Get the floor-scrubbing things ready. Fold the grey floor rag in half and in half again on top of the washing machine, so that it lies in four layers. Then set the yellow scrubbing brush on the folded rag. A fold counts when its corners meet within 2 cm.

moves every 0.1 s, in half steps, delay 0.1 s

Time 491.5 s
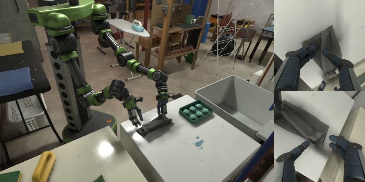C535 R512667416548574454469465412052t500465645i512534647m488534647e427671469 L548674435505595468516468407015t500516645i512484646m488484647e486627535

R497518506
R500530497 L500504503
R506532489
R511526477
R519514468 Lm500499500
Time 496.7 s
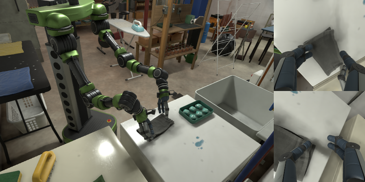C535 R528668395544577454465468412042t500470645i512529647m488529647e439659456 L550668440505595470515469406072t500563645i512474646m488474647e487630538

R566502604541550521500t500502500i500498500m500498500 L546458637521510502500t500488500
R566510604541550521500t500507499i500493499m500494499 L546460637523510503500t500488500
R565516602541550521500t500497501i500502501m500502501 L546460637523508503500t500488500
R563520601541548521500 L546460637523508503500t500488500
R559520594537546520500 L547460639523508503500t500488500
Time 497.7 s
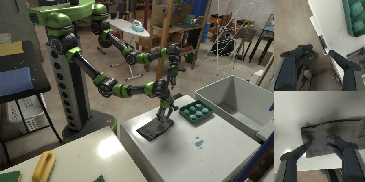C535 R551674429500599485423490437036t500473645i512526647m488526647e463641462 L568653491501600496505496400043t500534646i512474646m488474647e500631555

R528504466 Lt500496500
R526500472 Lt500495499i500504499m500504499
R516502482 Lt500499500i500499500m500499500
R509506492
hold
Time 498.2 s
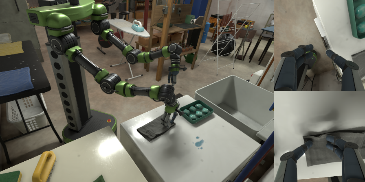C535 R557677422499599487423491437036t500473645i512526647m488526647e467632458 L570652495500600500504500400034t500527645i512476646m488476646e501630556

R500500500
R497482500
R494464497t500499500
R472450486506500497500
R444446474514500494500
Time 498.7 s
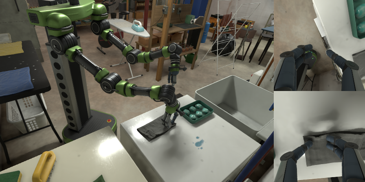C535 R558676422500599486423491437036t500473645i512526647m488526647e468631458 L570652495500600500504500400037t500528645i512474646m488474646e501630556

R414456461524498493500
R397470453527498493500 L497498503
R388482450524498493500
R386490450518498496500
R384496451
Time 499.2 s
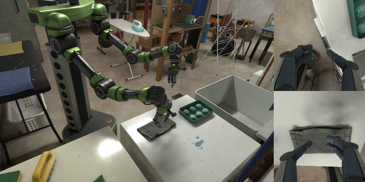C535 R542668414504600500423503436037t500472645i512526647m488526647e458638451 L570652495500600500504500400037t500528645i512474646m488474646e501630556

R387500454
R404502463
R427500471
R456500484
hold
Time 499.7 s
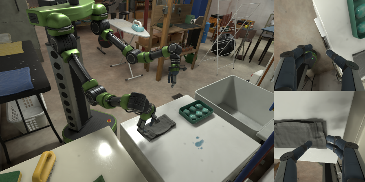C535 R522668406506600505423507436037t500472645i512526647m488526647e447647446 L570652495500600500504500400037t500528645i512474646m488474646e501630556

hold
R497498503500500500500
hold
hold
R500512503500504500500
R501530504500506500500
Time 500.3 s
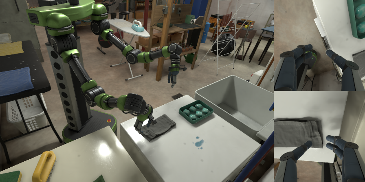C535 R518668404505600505423507436037t500472645i512526647m488526647e445648446 L570652495500600500504500400037t500528645i512474646m488474646e502630556

R503546506500508500500
R503552506500510500500
R503546506
R501534504
R500518503
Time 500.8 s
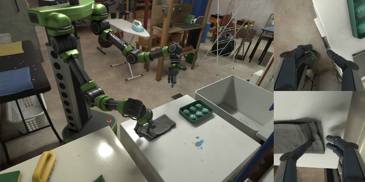C535 R519676404505600505420507440037t500472645i512526647m488526647e443651448 L570652495500600500504500400037t500528645i512474646m488474646e501630556

hold
hold
hold
R501504504t500504500i500495500m500495500
R503506506
R504506507t500504500i500495500m500495500
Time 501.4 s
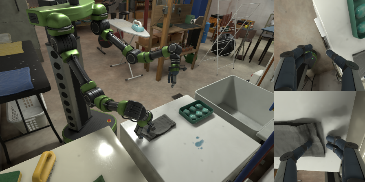C535 R519679404506600505420507441035t500473645i512526647m488525647e443652448 L570652495500600500504500400037t500528645i512474646m488474646e501630556

R504508507t500504500i500495500m500495500
R506508509t500504500i500495500m500495500
R506508509t500504500i500495500m500495500
R506508509t500504500i500495500m500495500
R506508509t500504500i500495500m500495500
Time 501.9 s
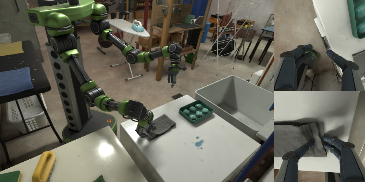C535 R521679405506600505420508441023t500478645i512519646m488518647e444652449 L569652495500600500504500400037t500528645i512474646m488474646e502630556

R506508509t500503501i500495500m500495500
R506508509t500503501i500495500m500495500
R506506509t500503501i500495500m500495500 L499498501
R506508509t500503501i500495500m500495500
Rt500503501i500494500m500494500
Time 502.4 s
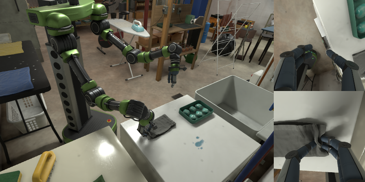C535 R522679406506600505420508441010t500485645i512512647m488512647e444651449 L570652495500600500504500400037t500528645i512474646m488474646e502630556

Rt500504500i500494499m500493499
Rt500499500i500492499m500492499
Ri500492499m500496499
Rt500504499i500494498m500494498
R501504504t500513495i500489494m500489494
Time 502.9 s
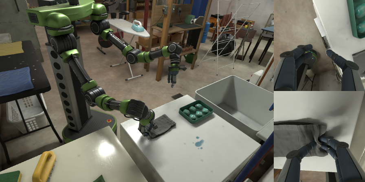C535 R523679407506600505420508441007t500486645i512510648m488509648e445651449 L569652495500600500504500400037t500528645i512474646m488474646e502630556

R506472511t500520491i500484492m500483492
R510440516t500521490i500483491m500482491
R508436514
hold
hold
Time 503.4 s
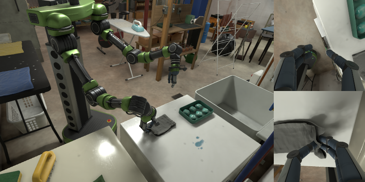C535 R524673408506600505420507441001t500489644i512507647m488507647e447649449 L570652495500600500505500400037t500528645i512474646m488474646e502630556

hold
R500496503
hold
hold
R513484513
R527472524
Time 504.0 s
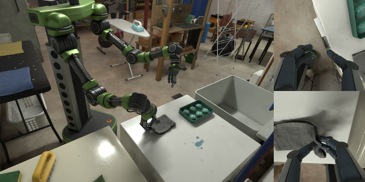C535 R524671409505600505420507441001t500489644i512507647m488507647e447649449 L570652495500600500504500400037t500528645i512474646m488474646e501630556

R547458538494500506500
R559454548490500513500
R565456551483500523500
R565464551477500528500
R558476547473500532500
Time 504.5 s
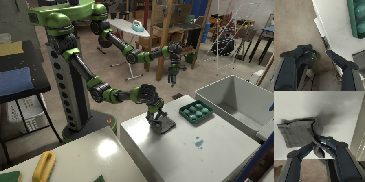C535 R532665414501600502420502441001t500489644i512508647m488507647e455642451 L570652495500600500504500400037t500528645i512474646m488474646e501630556

R551488543473500535500
R544498538472500537500
R541504536473500535500
R532508530476498530500
R523506523482498521500
